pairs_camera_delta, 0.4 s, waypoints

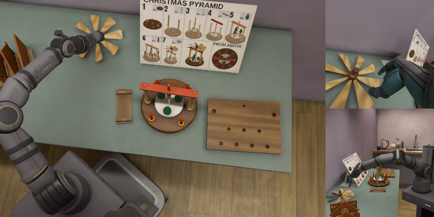R -266 -269 1215, -4 4 100, 83 -56 6, 26, tips 13 13 104, 13 66 105, 5 36 62. Base. Camera 1192, -1 -27 -96

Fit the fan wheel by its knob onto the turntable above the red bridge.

position x=-14 y=-49 z=+27 rotation rx=-5.6 ry=-5.9 rz=-16.0 grip=-1 thumb thumb_x=+0 thumb_y=+0 thumb_z=+0 index index_x=+1 index_y=+0 index_z=+0 middle middle_x=+0 middle_y=+0 middle_z=+0 | base forward=+0 left=+0 turn_left=+0.0
